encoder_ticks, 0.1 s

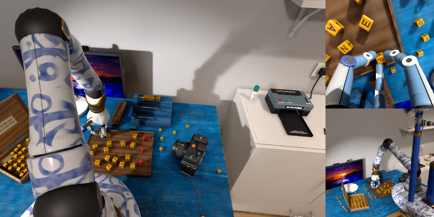R joints -23 46 -11 109 29 27 -50, 487 129 35, 0 8 -100, 77 63 6, 19, tips 0 -17 148, 15 8 148, -16 10 147. Torso joints 590. Base. Camera -78 -167 731, 73 3 -68, 7 -100 3
1784,2572,1920,3284,2375,2359,1485,19,0,-17,148,15,8,148,-16,10,147,590,0,0,2048

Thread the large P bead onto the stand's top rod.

1784,2572,1920,3284,2375,2358,1485,2,0,-13,144,9,5,144,-11,7,144,590,0,0,2048
